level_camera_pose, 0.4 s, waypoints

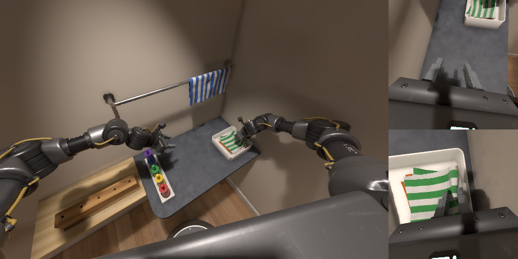R 309 719 569, -8 90 43, 81 -19 55, 20. L -125 566 408, 47 75 46, 53 18 -83, 49. Base. Head -11 49. Camera 772, 0 75 66, 100 0 0
R577680392492590543581481555020 L469642352547575546553518417049 B500500500 E500500

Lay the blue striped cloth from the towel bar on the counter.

R574665392492591541581482556028
